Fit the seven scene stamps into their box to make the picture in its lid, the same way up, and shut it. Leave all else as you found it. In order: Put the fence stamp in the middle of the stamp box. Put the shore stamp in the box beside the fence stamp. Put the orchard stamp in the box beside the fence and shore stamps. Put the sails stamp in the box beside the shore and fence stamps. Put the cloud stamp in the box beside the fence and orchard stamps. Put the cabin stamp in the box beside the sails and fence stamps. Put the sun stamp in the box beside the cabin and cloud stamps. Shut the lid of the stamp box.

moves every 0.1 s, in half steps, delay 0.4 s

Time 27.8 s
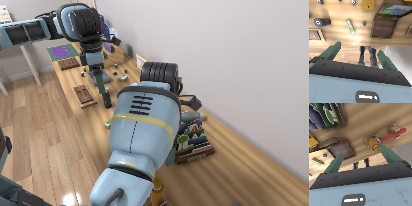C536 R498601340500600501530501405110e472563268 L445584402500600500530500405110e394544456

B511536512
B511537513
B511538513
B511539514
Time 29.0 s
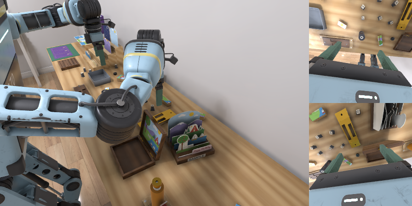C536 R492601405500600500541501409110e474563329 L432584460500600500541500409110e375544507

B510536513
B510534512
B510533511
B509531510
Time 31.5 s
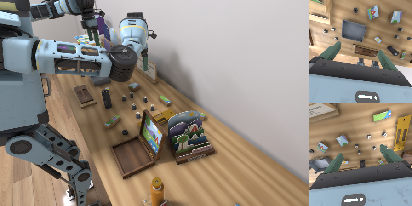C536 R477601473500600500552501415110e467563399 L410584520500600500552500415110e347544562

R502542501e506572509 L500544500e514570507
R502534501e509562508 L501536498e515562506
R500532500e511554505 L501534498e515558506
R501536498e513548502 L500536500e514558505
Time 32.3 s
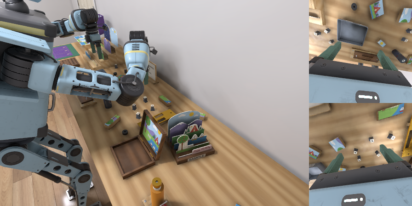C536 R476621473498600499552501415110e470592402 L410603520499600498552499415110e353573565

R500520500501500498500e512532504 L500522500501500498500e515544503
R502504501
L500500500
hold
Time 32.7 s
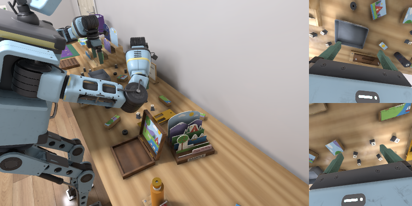C536 R476629473498600500552501415110e473601402 L410611520499600499552499415110e355585566

hold
hold
R529500479501514498493e515484471
R561498457501528498481e530464443
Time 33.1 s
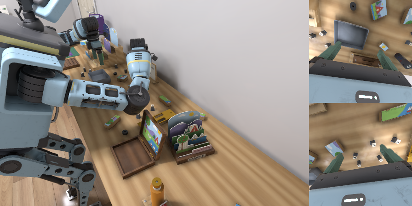C536 R477629473500600501552501415110e475604403 L410612520501600500552499415110e357590566

R587496436499540497500e536444423
R600498428499546497487e533432416
R608498424502548497500e525432418
R609500422502550497489e513458431
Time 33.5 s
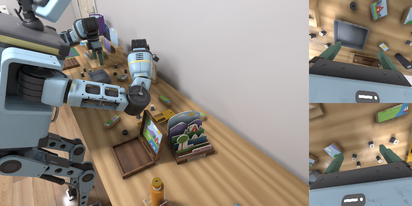C536 R481629470500600501546501411101e476603400 L410613520500600499552499415110e357590566

R608500421499550497500e504480449
R605502422499550497488e502490462
R608500424499550494500e500488471
R607504423498548496490e501488484
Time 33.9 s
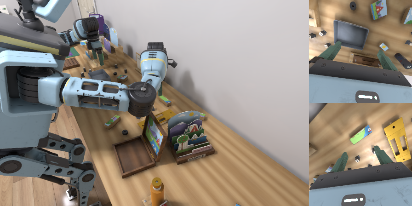C536 R502629455502600501514501401074e482590384 L410612520500600499552499415110e357590566

R603504425498546496500e501488496
R595510429498544496497e503490507
R573514446499532497500e502492508
R548516465499518497500
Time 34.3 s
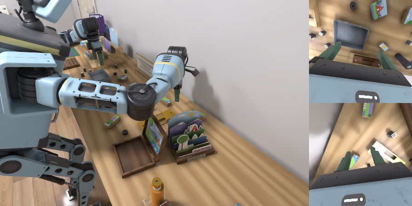C536 R525629438505600499476500403051e483587375 L410613520500600499552499415110e357591566

R526510484499508497500
R508504496498502499500
hold
hold
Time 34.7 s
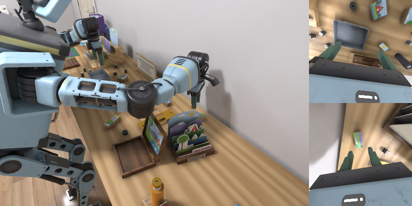C536 R543631424505600497450500413045e484584375 L410613520500600499552499415110e357590566

R498522506
R496542509500502500500
R496546509
R497538505
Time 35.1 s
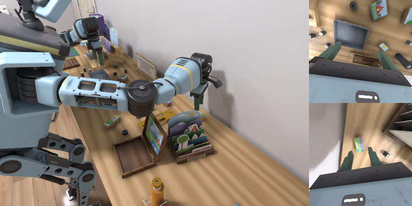C536 R546632423506600496448500414045e484584376 L410613520500600499552499415110e357590566

R499532502
R500528500
R500516500
hold
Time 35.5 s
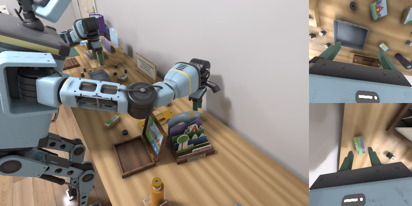C536 R545639425506600496448500415045e483587377 L410613520500600499552499415110e357590566

hold
R500500500500500500473
hold
R500502500
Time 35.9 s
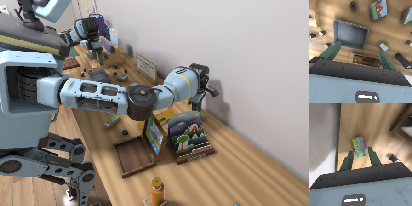C536 R545644425506600496448500415045e483590378 L410613520500600499552499415110e357590566

hold
hold
hold
R500464500500496500500
R498424499500488500500
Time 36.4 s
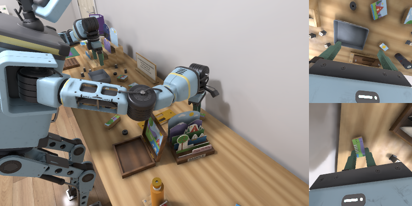C536 R545644425506600496448500415026e483590378 L410613520500600499552499415110e357590566

R495390497500466500500
R487376491499442502500e505444475
R473372479499432502500e502442458
R457382468500432500500e496456442
R438398452500430500500e488462422
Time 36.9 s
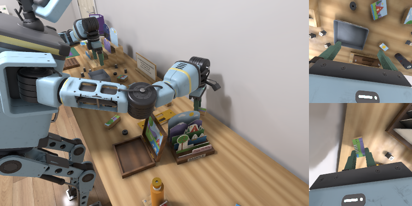C536 R545634424507600497454500411026e483587377 L410613520500600499552499415110e357590566

R421416438499430502500e478462405
R406442428501432503500e468476395
R398464422501430503500e455488389
R395484420499430502500
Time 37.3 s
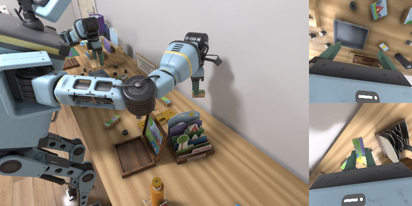C536 R537607419508600500502500400026e484576368 L410613520500600499552499415110e357590566

R391494418498430503500
R391502418498430503500
R391506418501430503500
R390516420501430503500
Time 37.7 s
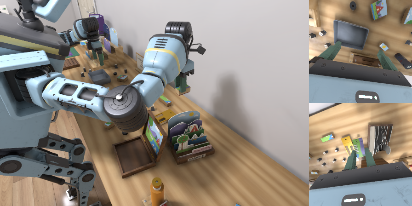C536 R517596404507600504552500415026e477570345 L410613520500600499552499415110e357590566

R394528422501432503500
R403552426499430502500e377478421
R413574433499430502500
R430596447499430502500
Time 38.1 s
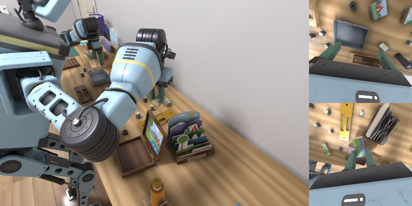C536 R494596387505600506588499452026e460569322 L410613520500600499552499415110e357590566

R447610461499432502500
R467606477499440502500e463494487
R482590488500450500500
R493564495500468500500
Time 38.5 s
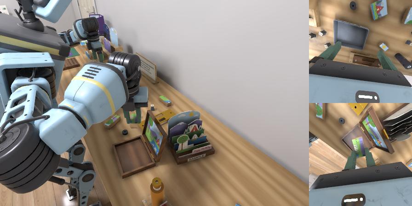C536 R473609371501600507600499502026e435564305 L410613520500600499552499415110e357591566

R498542496500484500500
R501520498
R500506500
hold
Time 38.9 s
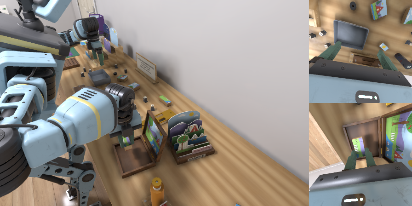C536 R467630367497600506591500542026e425562302 L410613520500600499552499415110e357590566

hold
R500510507500510500500
R501520513500520500500
R500530510500516500500
R502534504
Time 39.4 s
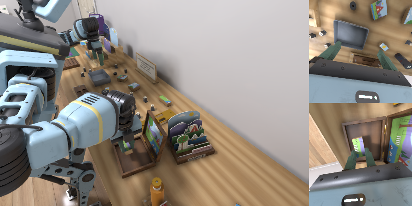C536 R467634367497600506589500546026e426562302 L410613520500600499552499415110e357590566

R500530500
R500520500
R500510500
hold
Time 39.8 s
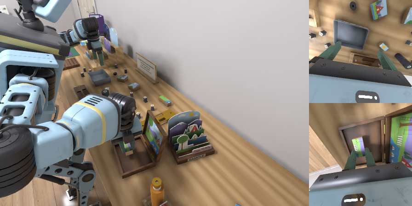C536 R467638369498600506593500537026e429562303 L410613520500600499552499415110e357590566

hold
R498502499499500502510
R498502499499500502509
hold
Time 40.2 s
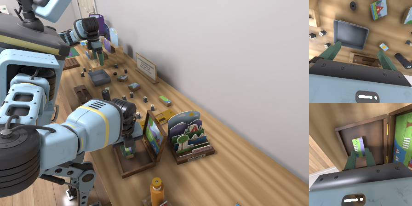C536 R467642369498600507593500537026e430563303 L410613520500600499552499415110e357590566

hold
hold
hold
R502466501e486502493
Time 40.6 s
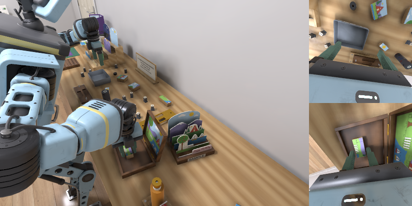C536 R467643368497600507593500537035e430563303 L410613520500600499552499415110e357590566

R502430501500504500507
R504400508500518500500
R509386518498530499507
R518384537498536499500
R527394555498538499507
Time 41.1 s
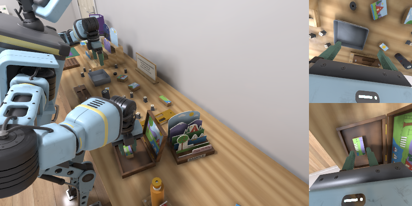C536 R467638369497600506593500536036e429563303 L410613520500600499552499415110e357591566

R539412578497538501500
R545434594499538502506
R550456607500538500500
R553472614498538499507e622522606
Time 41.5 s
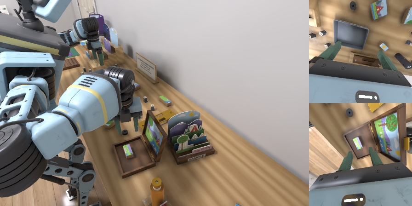C536 R470614374500600506599500515055e430563303 L410613520500600500552499415110e357591566

R553486617498538499500
R554494615498538499506
R553500617499536502500e572504618
R554502615500536500507e555482611
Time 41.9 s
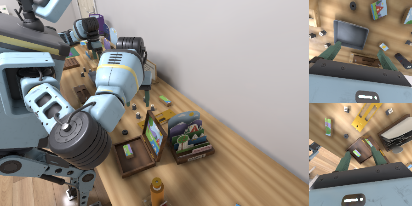C536 R480601394501600505599500487068e456569319 L410613520500600500552500415110e357591566

R553510614498538499500e543472607
R552518611498538499507e534484606
R552536608500536500500e525502605
R549554602500536500506e517514599
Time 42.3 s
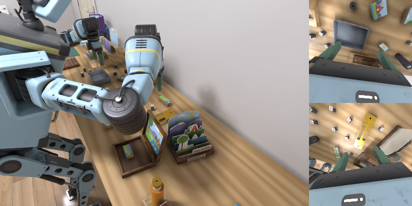C536 R491600419500600503592501461081e476571344 L410613520500600500552500415110e357591566

R542578587500536500500e508528583
R531598568500536500505e503540566
R521596544501532498500
R513590523501526498500
